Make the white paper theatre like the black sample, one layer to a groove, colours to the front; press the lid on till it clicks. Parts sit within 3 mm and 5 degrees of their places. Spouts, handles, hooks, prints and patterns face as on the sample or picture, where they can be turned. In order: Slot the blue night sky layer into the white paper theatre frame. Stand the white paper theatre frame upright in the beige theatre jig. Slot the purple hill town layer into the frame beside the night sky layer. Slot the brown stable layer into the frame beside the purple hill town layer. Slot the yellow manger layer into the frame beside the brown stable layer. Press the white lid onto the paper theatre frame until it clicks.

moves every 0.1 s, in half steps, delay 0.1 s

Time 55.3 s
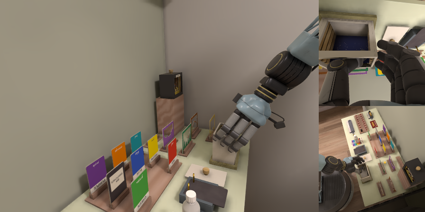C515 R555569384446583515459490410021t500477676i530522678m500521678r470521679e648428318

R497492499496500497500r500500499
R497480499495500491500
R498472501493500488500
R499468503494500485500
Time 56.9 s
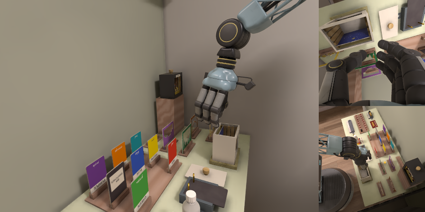C515 R544553393479598501427485433023t500475676i530522678m500522678r470522678e638430329

R460508534496538500500t500506498i500497499m500497499r500498499
R459508532495538498500t500502500i500498500m500498500r500498500
R460508534496540497500t500502500i500499500r500499500
R460508534496538497500t500504499i500498500m500497500r500498500
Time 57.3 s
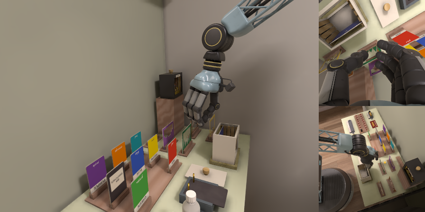C515 R535554400481598503411485456016t500480675i530520678m500519678r470520677e630433337

R460508534497538499500t500499500i500499500m500499500r500499500
R461508536497538499500
R459506532497538499500t500498501m500501500
R460508534495538498500
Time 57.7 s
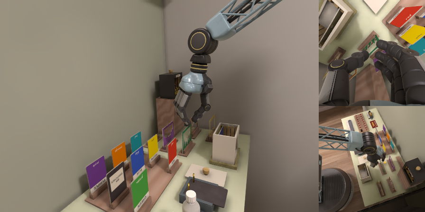C515 R527556407484599505403485483014t500480675i530519678m500518678r470519678e622437343

R460508534495538498500
R461508536496538497500
R459508532497538499500
R460508534497538499500
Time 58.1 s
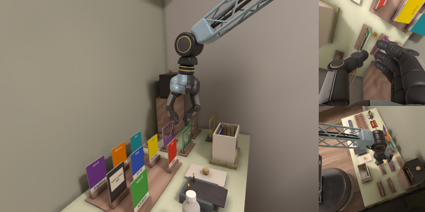C515 R518558415488599505401487511016t500479676i530519678m500518678r470519678e612443349

R460508534496538497500
R463508532496536497500
R467508528497530499500
R480504521498522501500
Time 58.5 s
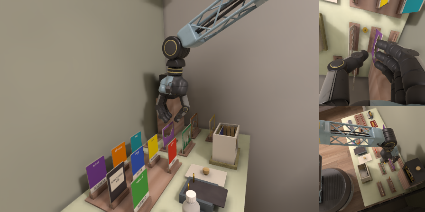C515 R510559422491599505408490538016t500479676i530519678m500518678r470519678e602449353

R486502512500514500500
R493500504500506500500
hold
hold
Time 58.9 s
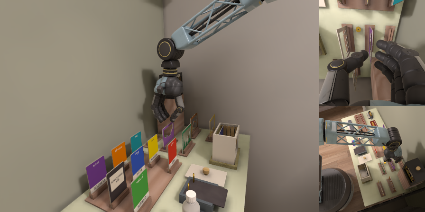C515 R507560425492600505413491549016t500479676i530519678m500518678r470519678e598452355

hold
R500512500t500503500i500498500m500498500r500498500
R499522503t500502499i500499500m500499500r500501500
R497530502t500505498i500498499m500498499r500499499
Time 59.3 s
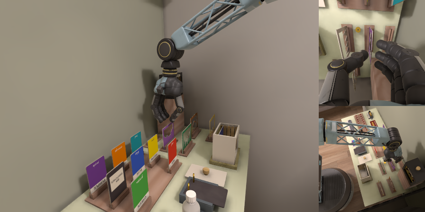C515 R507561425492600505413490548015t500480676i530518678m500518678r470518678e598452355

R497530502t500501500i500498500m500499500r500498500
R498528501t500502500i500499500r500499500
R500522500t500504499i500499500m500498500r500499500
R500512500t500499500m500499500r500500501
